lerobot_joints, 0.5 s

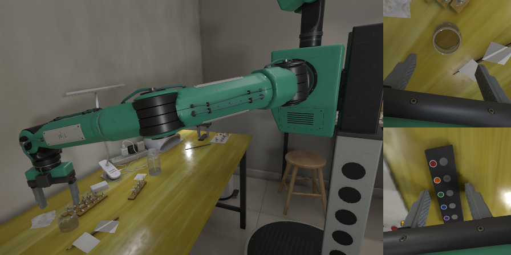R joints 66 30 -77 74 70 -85 -61, 683 -201 766, -1 0 -100, 97 23 -1, 52. L joints 83 64 -94 46 95 -81 -67, 607 733 862, -1 0 -100, -76 -65 1, 88. Torso joints 602. Base. Camera -62 921 1234, 57 -77 -29, -81 -58 -7
{"right_j1.pos": 65.7, "right_j2.pos": 30.3, "right_j3.pos": -77.1, "right_j4.pos": 73.9, "right_j5.pos": 69.9, "right_j6.pos": -84.6, "right_j7.pos": -61.2, "right_grip.pos": 48, "left_j1.pos": 82.9, "left_j2.pos": 63.5, "left_j3.pos": -94.5, "left_j4.pos": 45.8, "left_j5.pos": 94.8, "left_j6.pos": -80.5, "left_j7.pos": -67.2, "left_grip.pos": 80, "t1.pos": 602.0, "forward.pos": 0.0, "left.pos": 0.0, "turn_left.pos": 0.0}

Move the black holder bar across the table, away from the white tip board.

{"right_j1.pos": 65.5, "right_j2.pos": 30.3, "right_j3.pos": -77.0, "right_j4.pos": 73.8, "right_j5.pos": 69.8, "right_j6.pos": -84.3, "right_j7.pos": -61.3, "right_grip.pos": 15, "left_j1.pos": 82.9, "left_j2.pos": 63.5, "left_j3.pos": -94.5, "left_j4.pos": 45.7, "left_j5.pos": 94.8, "left_j6.pos": -80.5, "left_j7.pos": -67.2, "left_grip.pos": 80, "t1.pos": 602.0, "forward.pos": -0.1, "left.pos": -0.2, "turn_left.pos": 0.0}
